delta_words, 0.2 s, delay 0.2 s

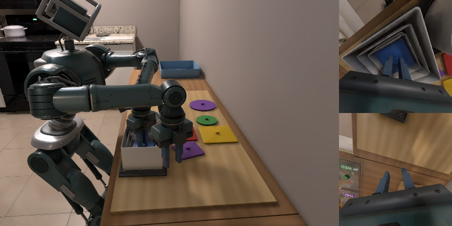R 7 439 621, 0 100 0, 83 0 56, 32. L -105 524 852, 0 100 0, 65 0 76, 16. Base. Camera 625, 0 42 91, 100 0 0

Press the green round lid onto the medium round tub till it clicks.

R right 0 L down 1 open 13 B500500500
